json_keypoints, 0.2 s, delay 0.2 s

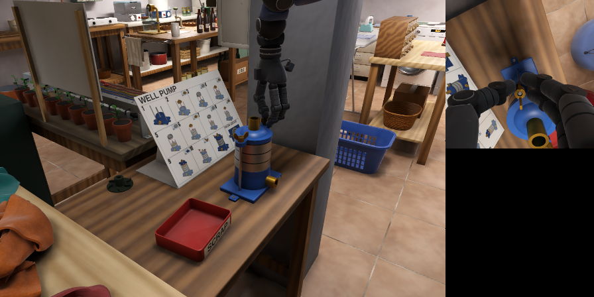R 314 -831 197, -3 3 -100, -21 98 4, 12, tips 0 -18 175, 15 11 175, -15 23 179. Base. Camera 682 -1 554, -23 -86 -46, -97 26 -1
{"arm": {"points": [317.6, -834.6, 317.3, 316.9, -846.6, 196.9, 310.2, -815.6, 198.0], "thumb": [0.0, -17.6, 175.2], "index": [15.2, 10.6, 174.8], "middle": [-15.2, 22.9, 179.5]}, "base": [0.0, 0.0, 0.000]}

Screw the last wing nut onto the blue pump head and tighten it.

{"arm": {"points": [317.7, -834.4, 316.7, 318.6, -854.0, 196.0, 308.6, -807.9, 197.7], "thumb": [0.0, -25.8, 175.9], "index": [15.2, 23.6, 177.8], "middle": [-15.2, 24.9, 178.5]}, "base": [-0.1, 0.0, 0.000]}
